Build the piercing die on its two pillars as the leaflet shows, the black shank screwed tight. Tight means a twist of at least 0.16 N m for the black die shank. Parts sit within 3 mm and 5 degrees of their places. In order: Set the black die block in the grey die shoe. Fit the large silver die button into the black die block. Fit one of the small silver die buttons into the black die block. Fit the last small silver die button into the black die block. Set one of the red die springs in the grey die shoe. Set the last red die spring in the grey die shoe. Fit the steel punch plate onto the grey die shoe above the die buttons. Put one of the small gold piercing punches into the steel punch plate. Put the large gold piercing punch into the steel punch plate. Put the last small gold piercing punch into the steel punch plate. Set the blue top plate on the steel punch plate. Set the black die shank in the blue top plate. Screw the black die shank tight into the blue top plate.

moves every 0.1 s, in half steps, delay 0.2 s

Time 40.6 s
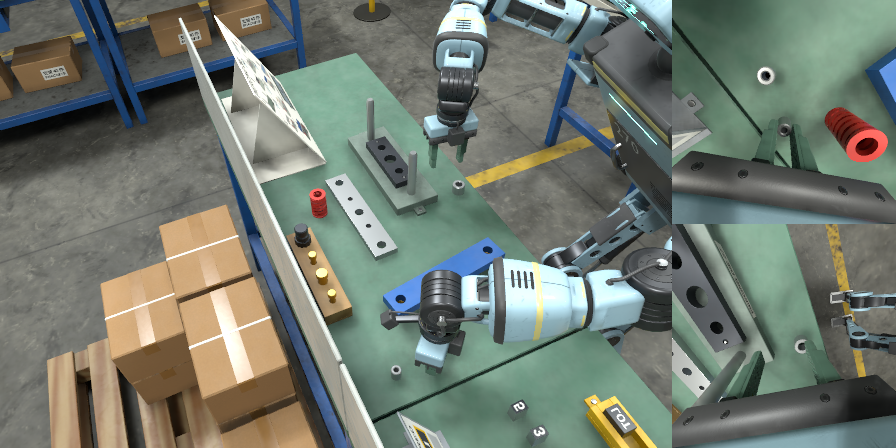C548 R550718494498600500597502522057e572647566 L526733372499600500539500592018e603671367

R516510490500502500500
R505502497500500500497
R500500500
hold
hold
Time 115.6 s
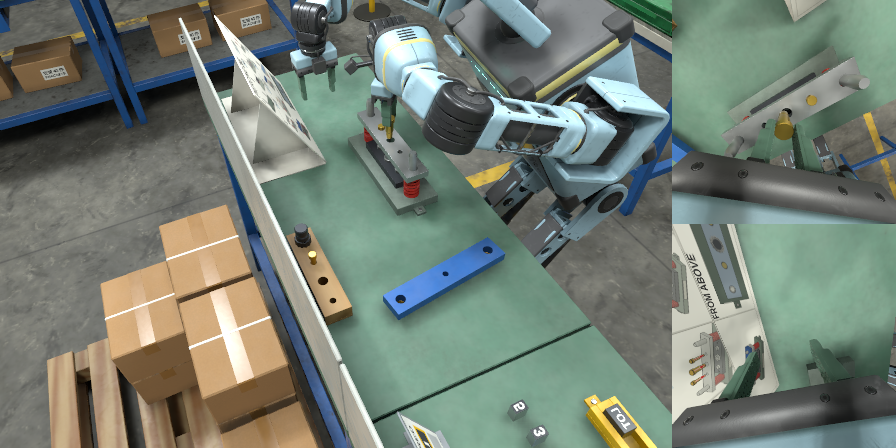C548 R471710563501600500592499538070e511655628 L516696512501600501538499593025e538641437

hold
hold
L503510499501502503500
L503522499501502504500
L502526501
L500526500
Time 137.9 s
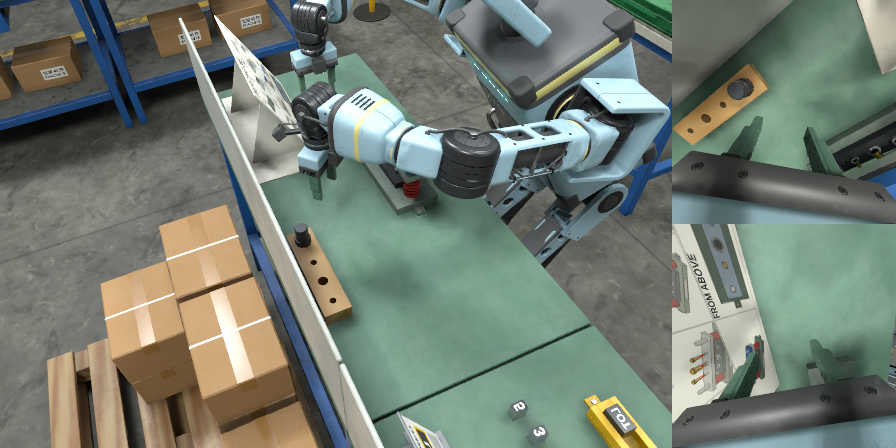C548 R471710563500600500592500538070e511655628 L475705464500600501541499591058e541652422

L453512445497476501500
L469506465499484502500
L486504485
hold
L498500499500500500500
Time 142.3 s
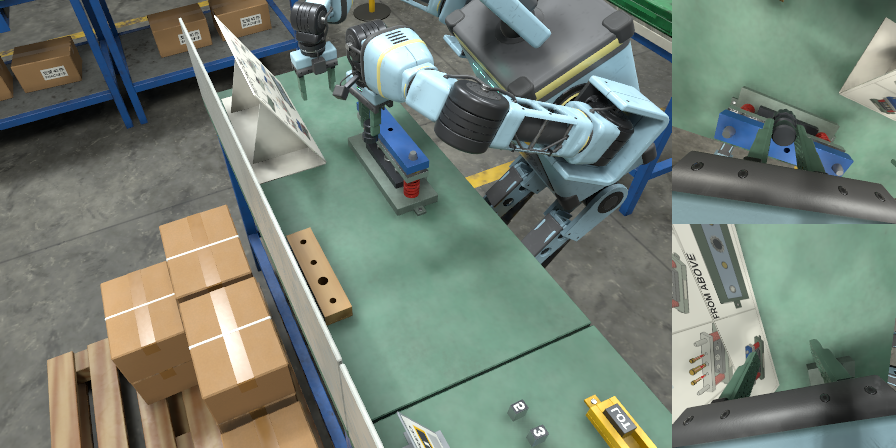C548 R471710563501600500592499538070e511655628 L506691500500600500445500583029e543635432

L529504535502484501500
L512502514
L503498505500498500500
hold
hold
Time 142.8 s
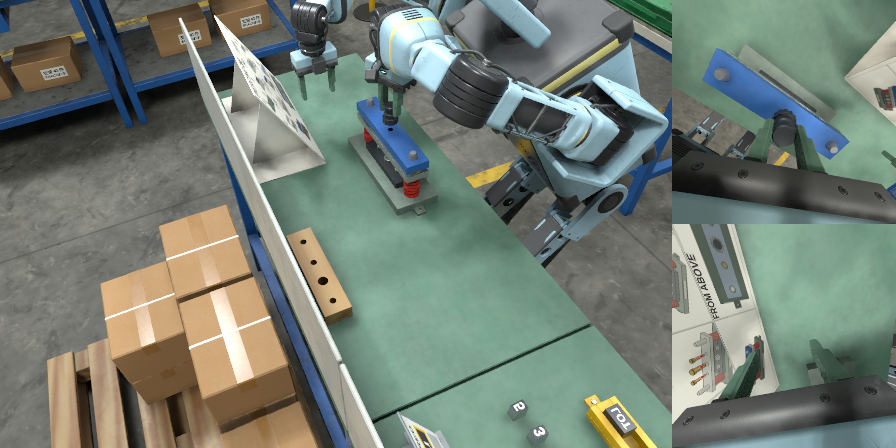C548 R471710563500600500592499538070e511655628 L516691513500600500430500571029e543630440

hold
L501510498
L501520498
L500520500
L500512500
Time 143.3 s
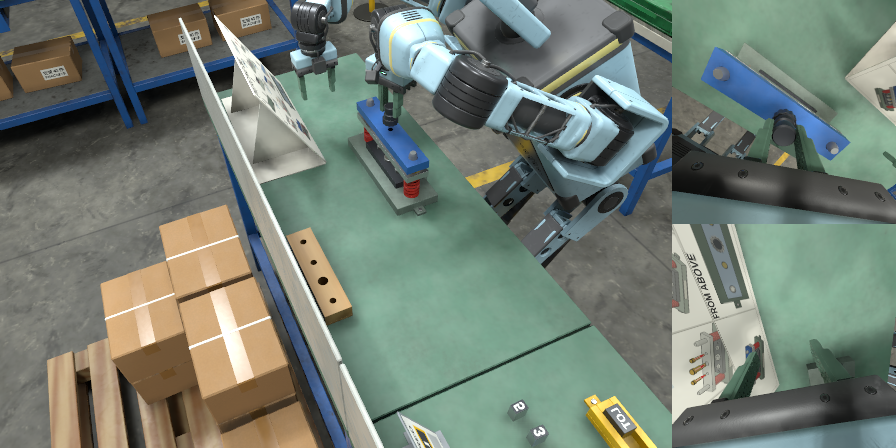C548 R471710563500600500592499538070e511655628 L516693513500600500429500571029e543631440

L502506501
hold
L500502500
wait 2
L500502500501542498500
L500502500501584498500e487526494
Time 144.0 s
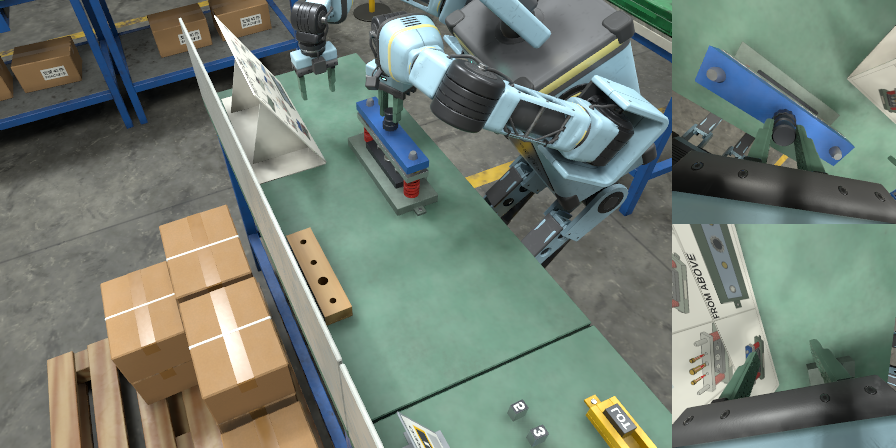C548 R471710563500600500592499538070e511655628 L516695513500600500429500571029e542632440

L500502500500602500500
L500502500500604500500
L500502500498604499500e489526496
L500502500498604499500
L500502500498604499500
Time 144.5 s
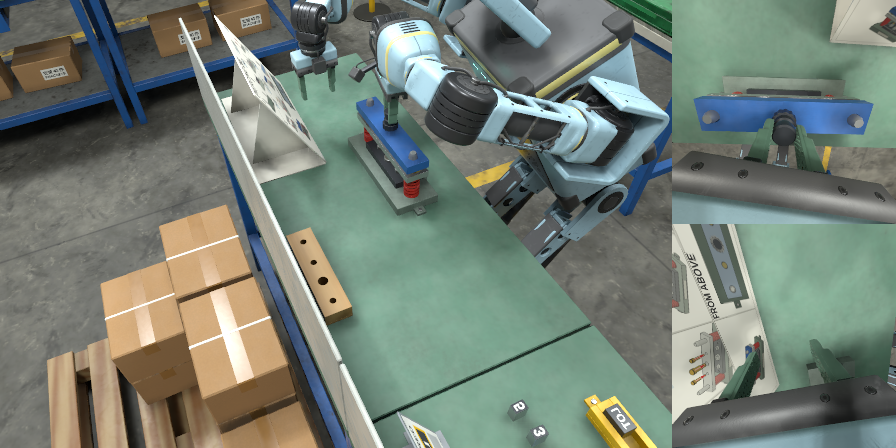C548 R471710563500600500592499538070e511655628 L516695513500600501491499600029e539638438

L500502500498604499500e490526499
L500502500498604499500
L500502500498604499500
L500502500498602499500e492520504
L500502500498604499500
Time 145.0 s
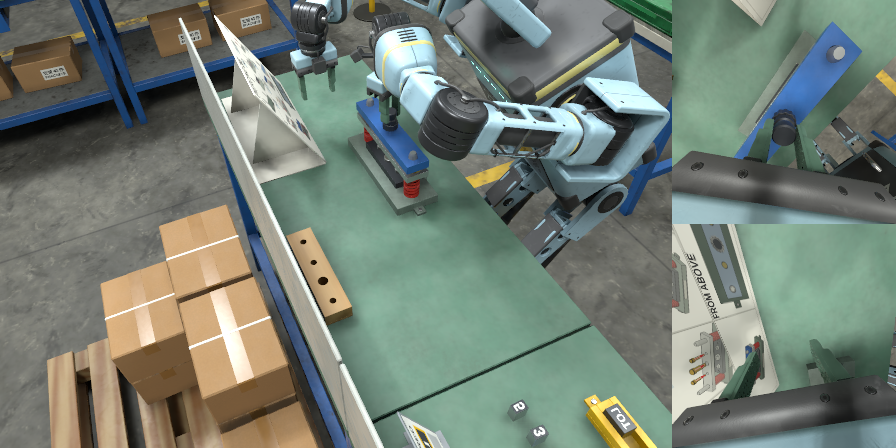C548 R471710563500600500592499538070e511655628 L516695513500600501577499564029e536645437

L500502500498604499500
L500502500498604499500e493522502
L500502500500604500500
L500502500500602500500e496516501
L500502500500602500500
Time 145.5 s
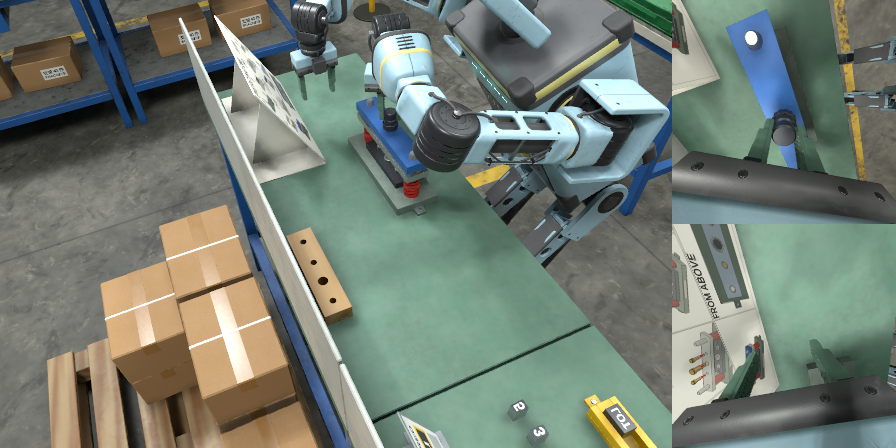C548 R471710563500600500592499538070e511655628 L516695512500600501598500482029e534652438

L500502500500604500500
L500502500500604500500e496514505
L500502500500604500500e503490497
L500502500500604500500e503490499
L500502500500604500500
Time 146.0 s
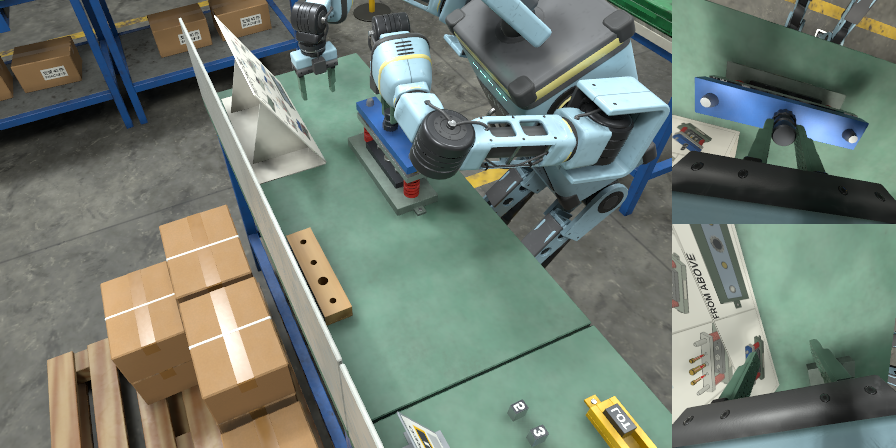C548 R471710563500600500592499538070e511655628 L516695512501600501533500405029e533656438

L500502500500604500500e496512505
L500502500500604500500e501500498
L500502500500602500500e503490499
L500504500500596500510
L500504500500560500500
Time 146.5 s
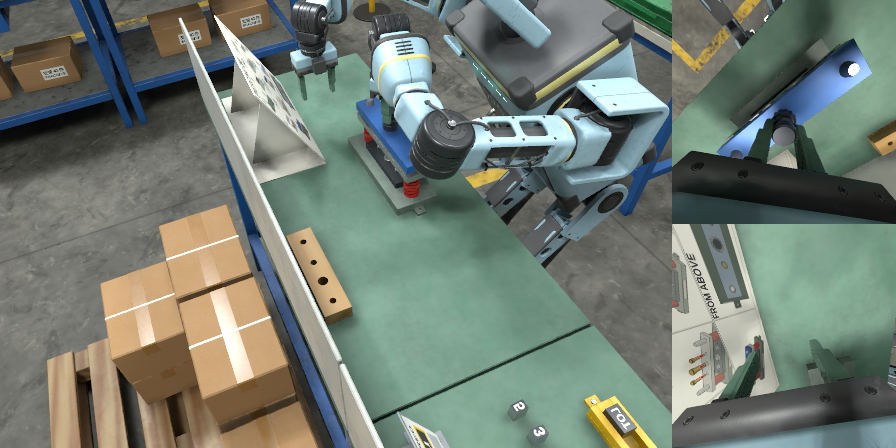C548 R471710563501600500592499538070e511655628 L516695512500600500441501420029e533656438

L500504500500524500500
hold
L502500501500492500500e503490497
L499498502500452500500
L500498500499412502500
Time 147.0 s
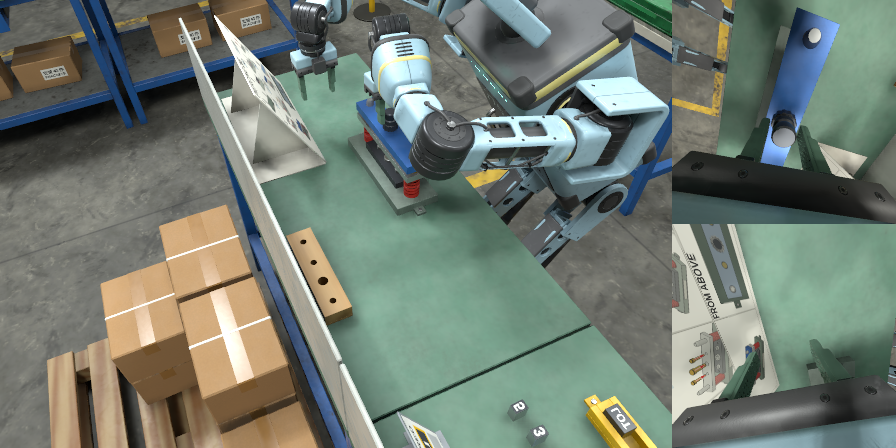C548 R471710563501600500592499538070e511655628 L516696512500600500411501455039e533657438

L500500500500392500500e505482497
L500500500502388501500
L498498499500388500500e507476498
L500500500500388500500
L500498500500388500500e509472499
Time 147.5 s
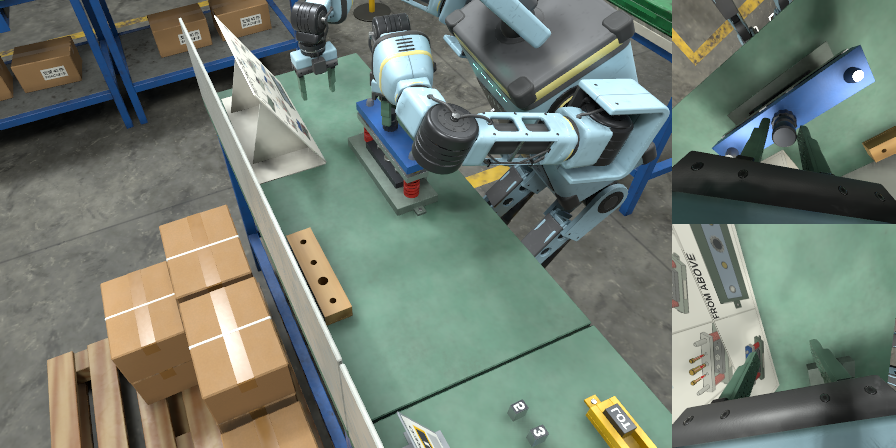C548 R471710563501600500592499538070e511655628 L516696513500600501466501406039e534652438

L500500500500388500500
L500498500500388500500
L500500500500388500500e508476501
L500500500500388500500
L500498500500390500500e512468502
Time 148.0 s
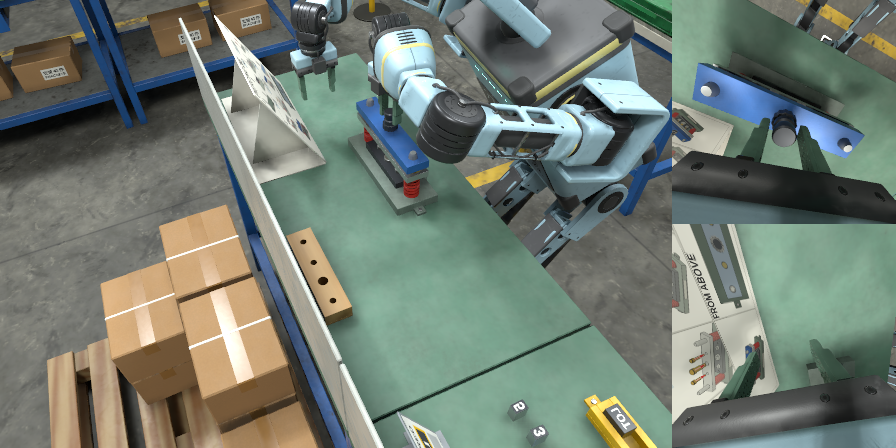C548 R471710563500600500592499538070e511655628 L516696513500600500563500423039e536646438

L500500500500388500500
L500498500500388500500e514468502
L500500500500388500500
L500498500500390500500e515468505
L500500500500388500500
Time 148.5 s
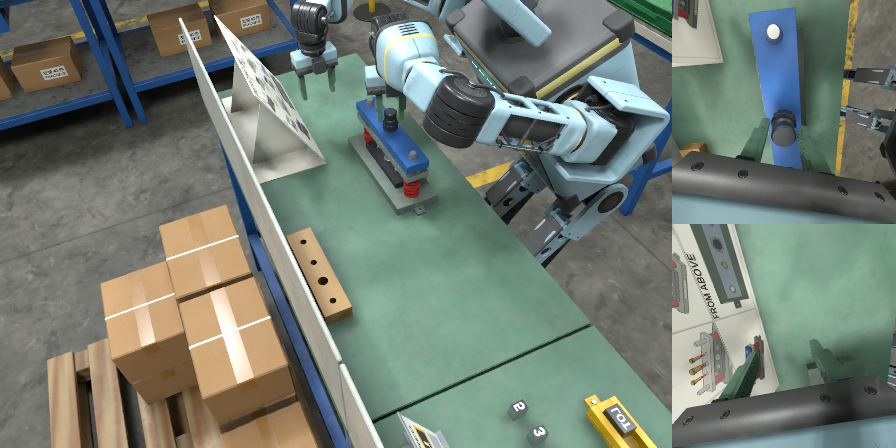C548 R471710563501600500592499538070e511655628 L516696513500600500599500516039e539638439

L500498500500388500500e518464508
L500500500500388500500
L500500500500390500500e521462513
L500500500500390500500
L500498500500388500500
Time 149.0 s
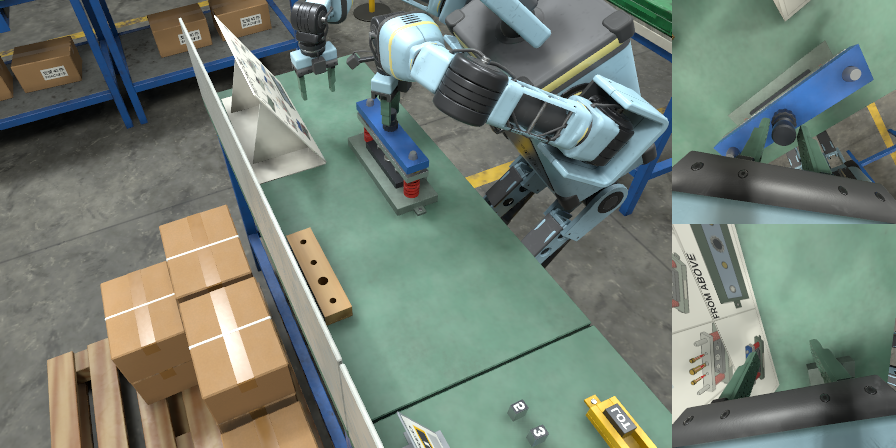C548 R471710563500600500592499538070e511655628 L516695513500600500536500593039e544629441

L500498500500388500500e524464518
L501498498500390500500
L502498501499394502500e528462524
L502500501499400502500
L500500500500432500500
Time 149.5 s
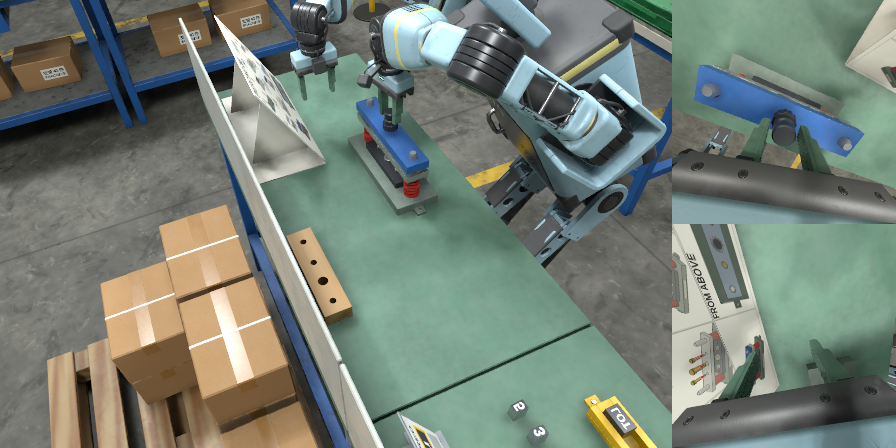C548 R471710563501600500592499538070e511655628 L516695512501600500438500578039e549619446

L498500499500472500500
hold
L500500500500500500461
hold
hold
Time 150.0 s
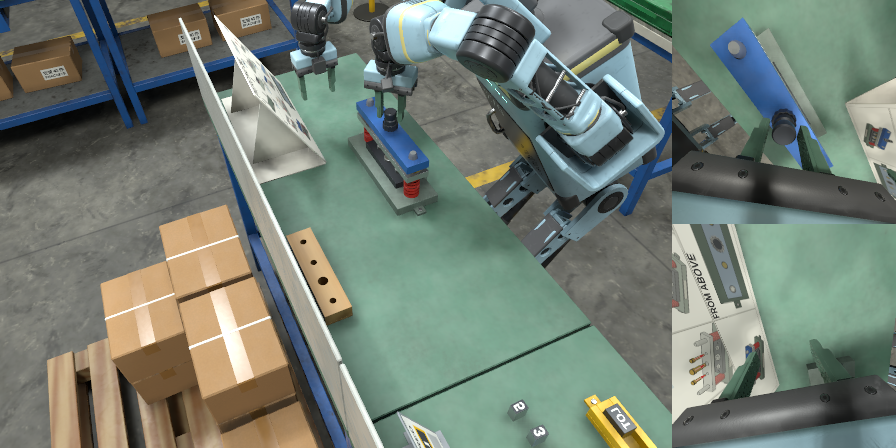C548 R471710563500600500592499538070e511655628 L516695513500600500408500538039e553615449

hold
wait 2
L502502501500548500500e464550463
L502502501500594500500e436594439
L500502500501610498500
L500502500501610498500
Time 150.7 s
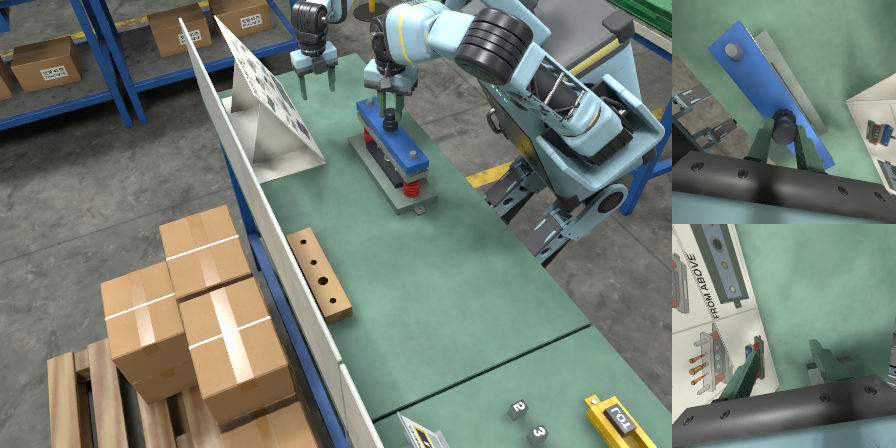C548 R471710563500600500592500538070e511655628 L517695513499600500414500550029e550619446

L500502500501612498500
L500502500501614498500e481540487
L500502500501612498500
L500502500499612497500e485534495
L500502500498612499500
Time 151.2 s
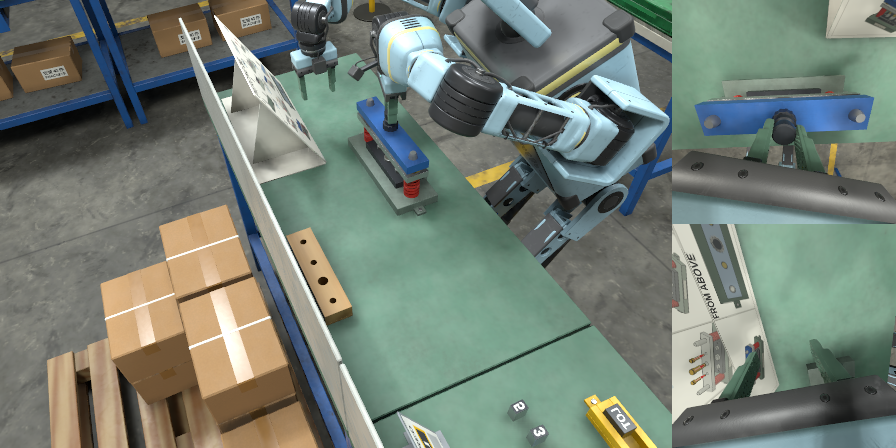C548 R471710563500600500592499538070e511655628 L516695513499600500499500600029e541634439

L500502500498610499500e488528498
L500502500498610499500
L500502500498608499500e493516502
L500502500498608499500e495512503
L500502500498610499500
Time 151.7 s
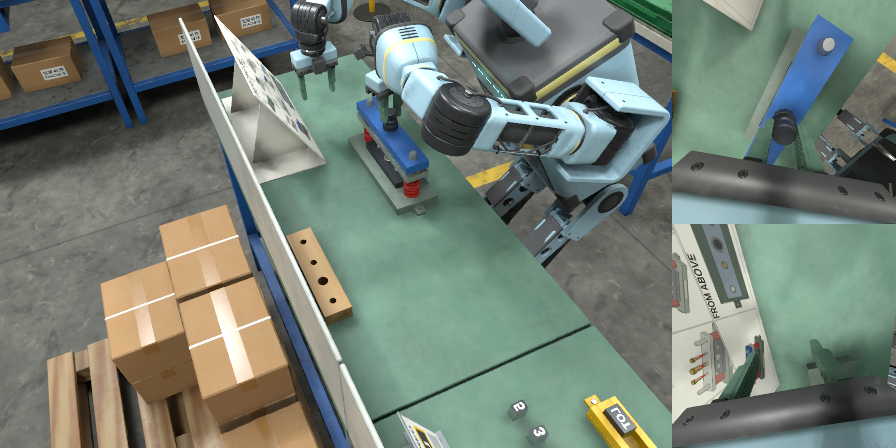C548 R471710563500600500592500538070e511655628 L516695512500600501586500552029e537643438

L500502500498612499500e492524499
L500502500498612499500
L500502500498612499500e492522504
L500502500500612500500
L500502500500610500500e496516501
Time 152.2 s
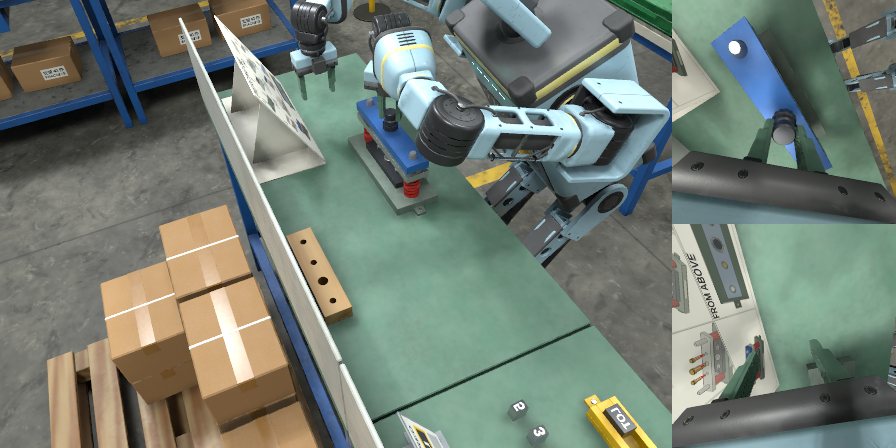C548 R471710563500600500592499538070e511655628 L516695512500600501593500463029e535649438

L500502500499610502500
L500502500499612502500
L500502500500612500500
L500502500500612500500e494520506
L500502500500612500500
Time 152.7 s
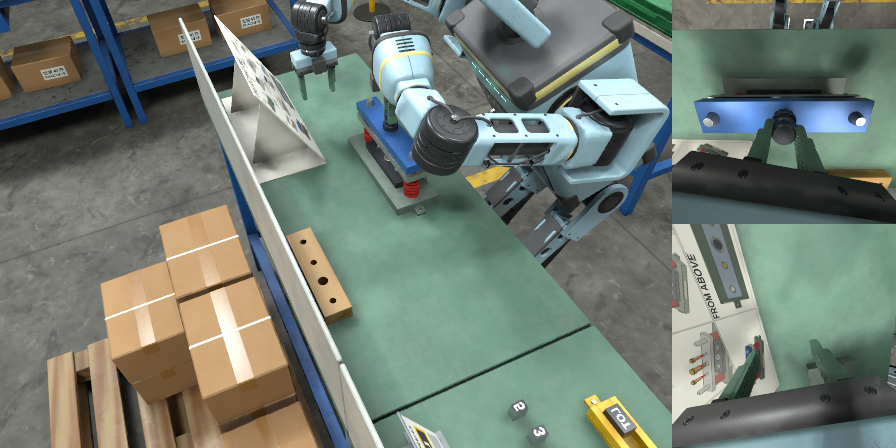C548 R471710563500600500592500538070e511655628 L516695512500600501505501400029e534654438

L500502500500612500500e497512503
L500502500500606500510
L500502500500570500500
L500500500500528500500
L500500500
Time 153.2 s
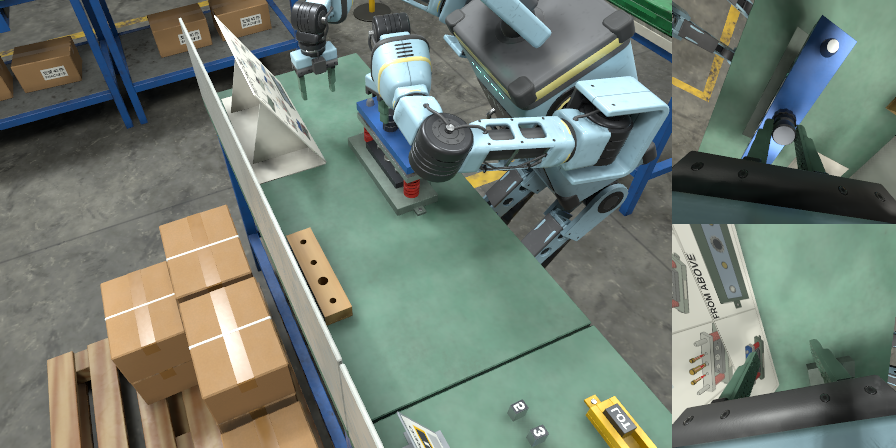C548 R471710563500600500592499538070e511655628 L516695512500600501417501444036e533659439

L502500501499494502500
Re500500500 L500500500500456500500e508466496
L500500500500414500500e510456495
L500498500500392500500
L500500500500390500500e508474496
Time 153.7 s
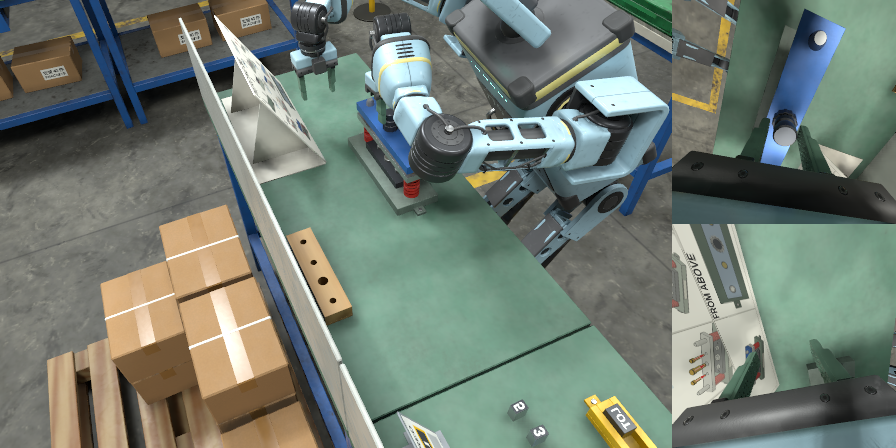C548 R471710563501600500592499538070e511655628 L517696513500600500417500444039e533657439

L498500499500390500500
L500500500500388500500
L500500500500388500500e508478496
L500500500500388500500
L500498500499388502500e511470499
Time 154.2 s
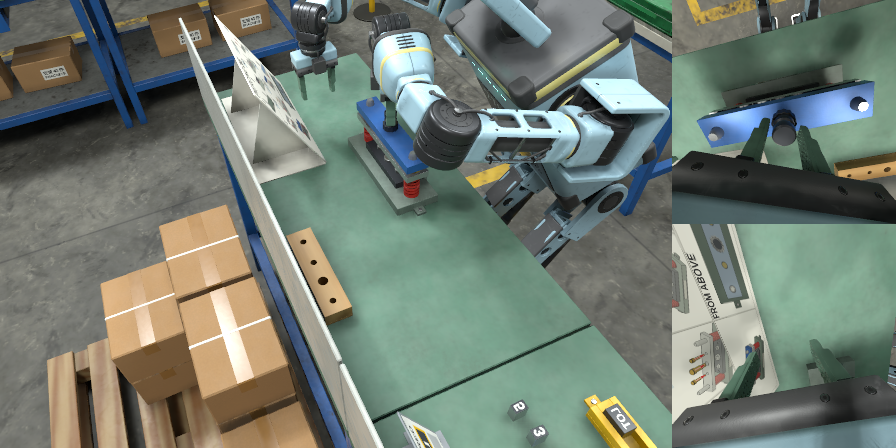C548 R471710563500600500592499538070e511655628 L516696513500600500504500400039e535650438

L500500500500390500500
L500498500502392501500
L500500500500392500500
L500500500500390500500
L500500500500390500500
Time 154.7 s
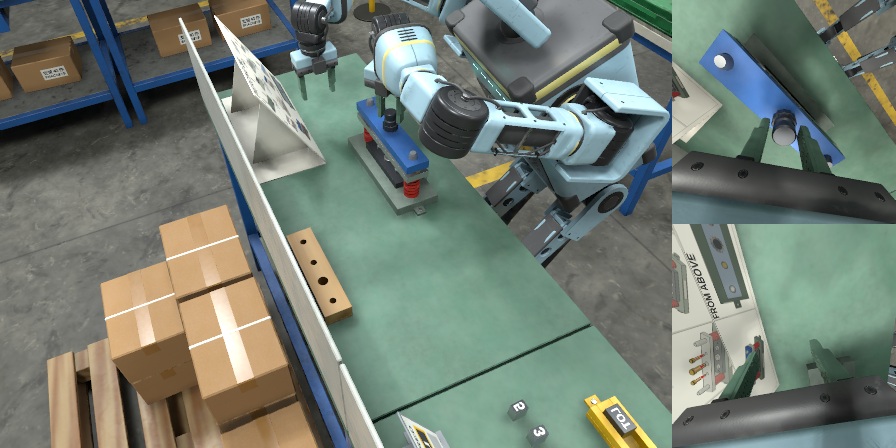C548 R471710563500600500592499538070e511655628 L516696513500600500583500444039e537643438

L500500500500388500500e511472504
L500500500500388500500
L500498500500388500500e515466507
L500500500500390500500
L500500500502388501500e516466507
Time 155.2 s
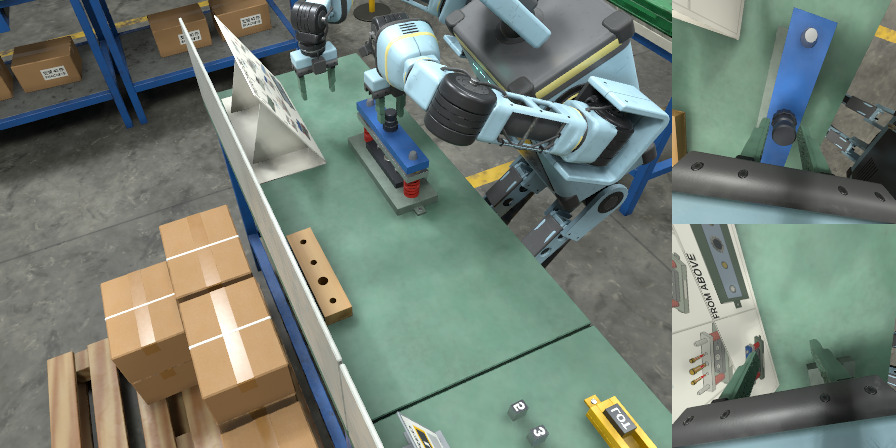C548 R471710563500600500592499538070e511655628 L516696513500600500586500551039e540637439

L500500500502388501500
L500498500500390500500e519464513
L500500500500388500500
L500500500500388500500e522462518
L500500500500388500500
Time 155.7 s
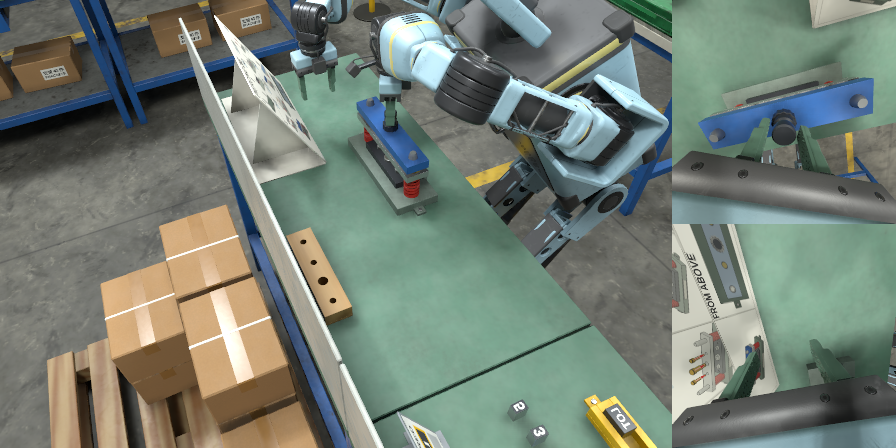C548 R471710563501600500592499538070e511655628 L516696513500600501510499600039e544628441

L500498500500390500500e525462521
L500500500500392500500
L500500500500426500500
L500500500500470500500
hold
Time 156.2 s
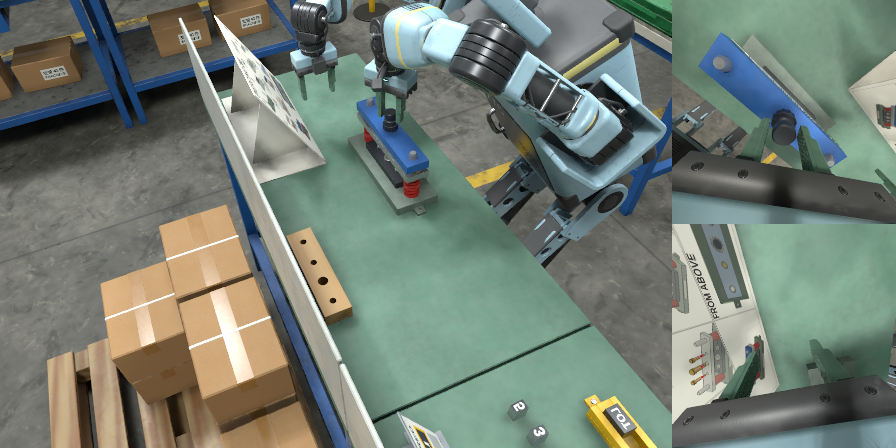C548 R471710563501600500592499538070e511655628 L516695513500600500414500551039e550618447

L500500500500500500461
hold
hold
hold
hold
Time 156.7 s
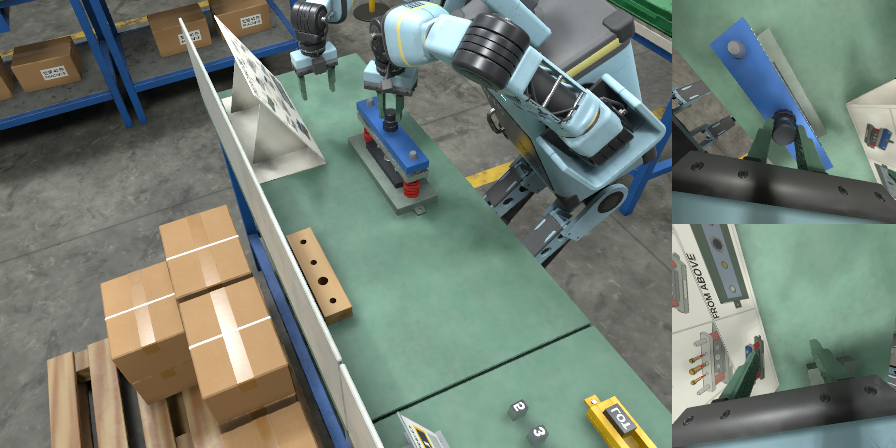C548 R471710563500600500592499538070e511655628 L516696513500600500408500538029e551617447

hold
L502500501500546500500e471542472
L502502501500594500500e447586451
L500502500501612498500
L500502500501612498500
L500502500500612500500
L500502500501612498500
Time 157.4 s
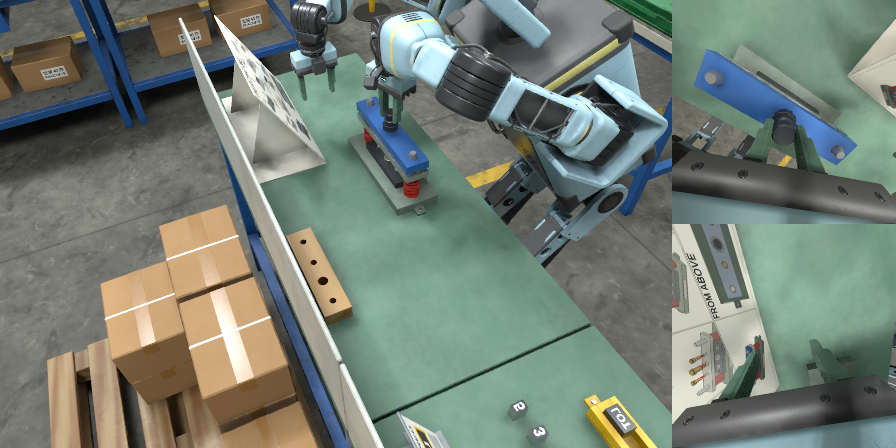C548 R471710563501600500592499538070e511655628 L516695512500600500441500580029e543629441

L500502500501612498500e485532493
L500502500501612498500
L500502500500612500500
L500502500498612499500
L500502500498608499500e492522499
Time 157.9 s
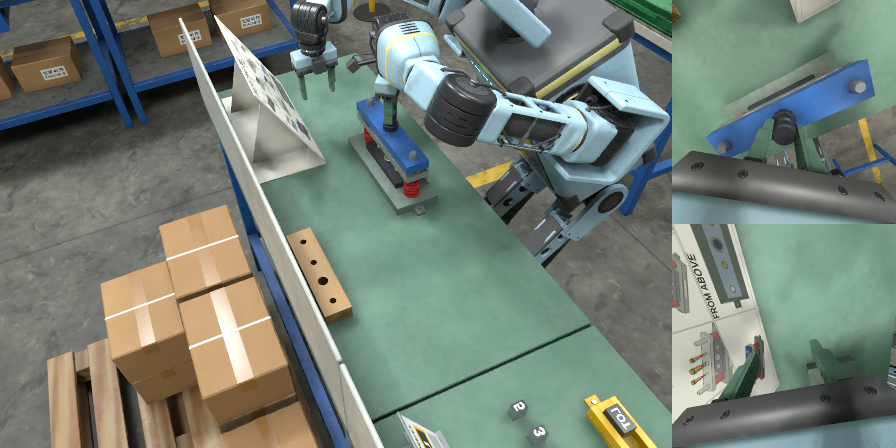C548 R471710563500600500592500538070e511655628 L516695513500600500530500595029e539639438

L500502500498606499500e497506501
L500502500498608499500
L500502500498612499500
L500502500498614499500e491524501
L500502500498612499500
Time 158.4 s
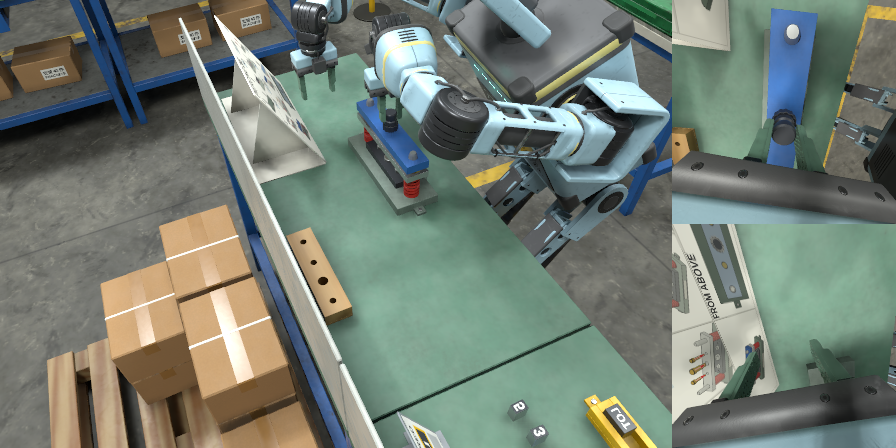C548 R471710563500600500592500538070e511655628 L516696513500600501597500525029e537645437

L500502500498610499500
L500502500498610499500e494518504
L500502500500612500500
L500502500499612502500
L500502500499612502500e494518504
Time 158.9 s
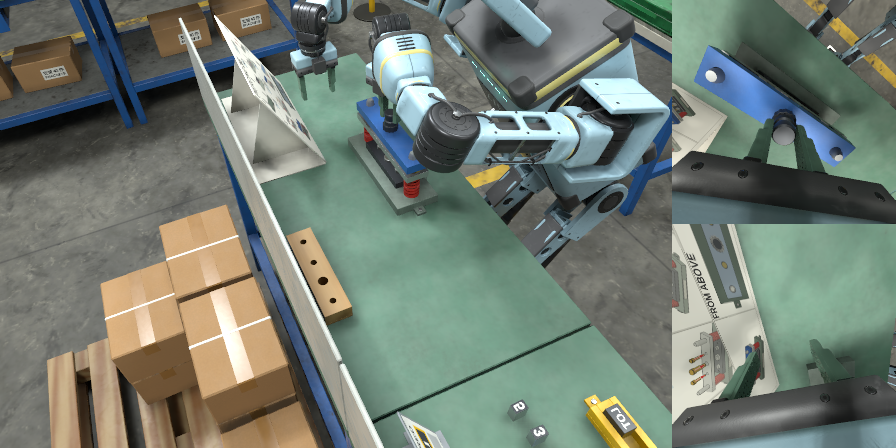C548 R471710563500600500592499538070e511655628 L516696512500600501562500422029e534652438

L500502500500612500500
L499502502500612500500
L499502502499612502500e496512505
L499502502500612500500
L500502500500606500510
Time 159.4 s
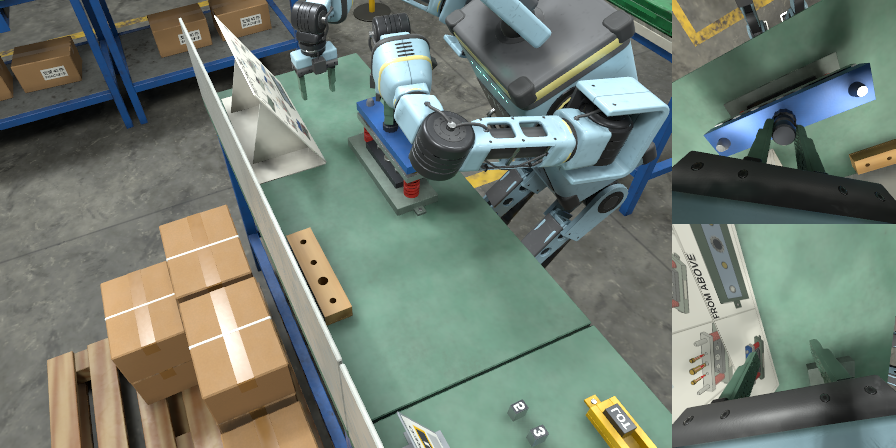C548 R471710563500600500592499538070e511655628 L516696512500600501464501407029e533658438

L500502500499570502500
L499502502500528500500
hold
L500498500500494500500e502486501
Re500500500 L501498498499458502500e508462494
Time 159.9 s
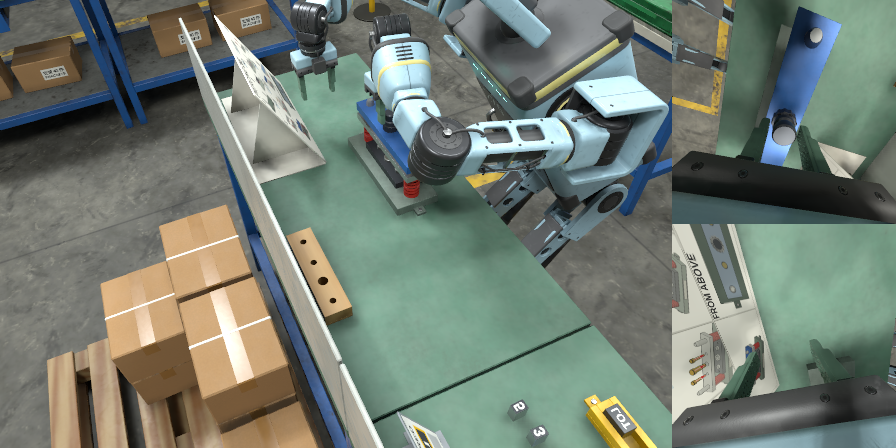C548 R471710563501600500592499538070e511655628 L516696513500600501411500455039e532661439

L501500498500414500500e510456495
L500500500500392500500
L500500500500388500500
L500500500500388500500e506476500
L500500500502390501500
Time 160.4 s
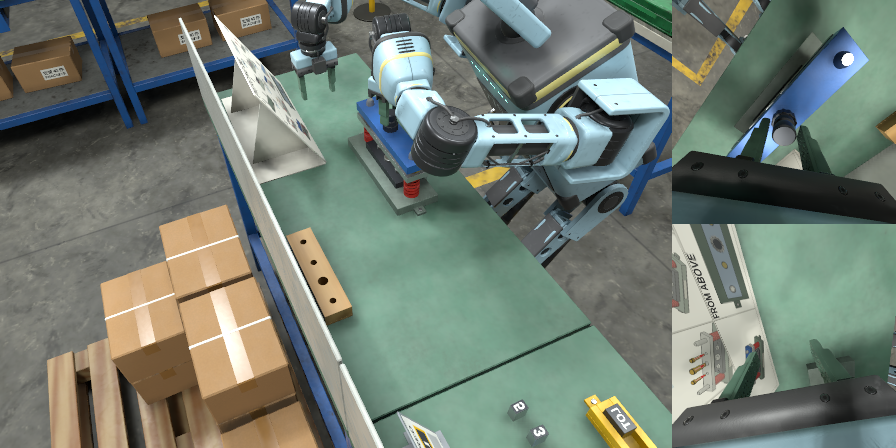C548 R471710563500600500592499538070e511655628 L516696512500600500445500416039e534654438

L500498500502390501500
L500500500500390500500e508474501
L500500500500388500500
L500500500500388500500
L500500500500390500500
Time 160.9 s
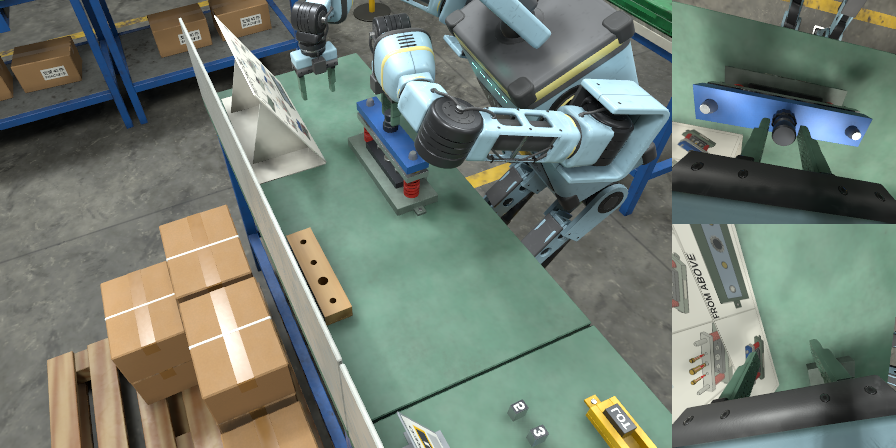C548 R471710563500600500592499538070e511655628 L517696513500600501535501406039e536648438

L498500499500392500500
L500500500500392500500
L500500500500390500500e510474501
L500500500500390500500
L500498500502388501500e511472504
